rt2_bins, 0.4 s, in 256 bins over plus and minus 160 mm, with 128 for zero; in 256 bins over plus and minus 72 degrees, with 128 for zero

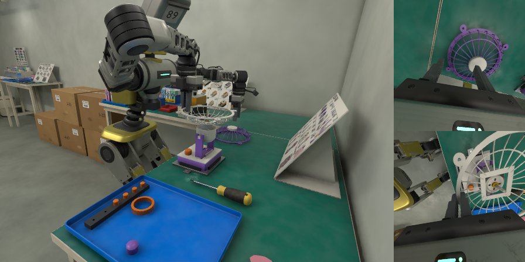R 264 -109 206, 0 0 -100, 99 -16 0, 7. L 390 263 99, 0 0 -100, -1 -100 0, 70. Base. Camera 575 -789 375, -34 88 -33, 93 37 3

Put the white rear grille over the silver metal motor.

0 128 128 121 128 128 128 254 128 128 128 128 128 128 93 128 128 128
